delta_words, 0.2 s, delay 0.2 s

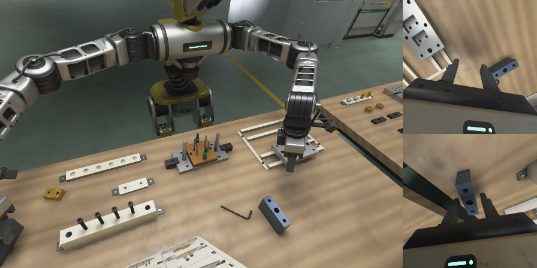R -454 572 184, 0 96 -26, 100 0 1, 47. L 314 492 401, 23 97 -8, -32 0 -95, 50. Base. Camera 627, 5 70 71, 100 -8 0

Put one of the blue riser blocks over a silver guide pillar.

R right 0 close 47 L left 37 down 19 near 94 tipnear 8 cw 35 tipright 10 B500500500
